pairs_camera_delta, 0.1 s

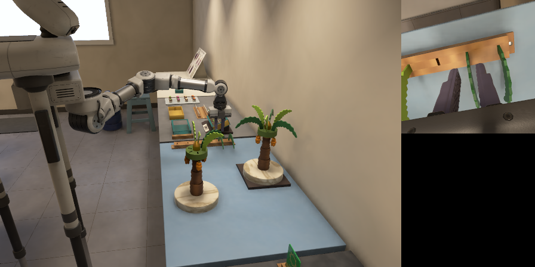R 97 -23 1458, 0 91 42, 99 -7 15, 22. Base. Camera 674, 0 -91 -41

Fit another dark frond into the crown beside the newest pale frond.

position x=-1 y=+19 z=+8 rotation rx=+0.0 ry=+0.1 rz=+0.1 | base forward=+0 left=+0 turn_left=+0.0
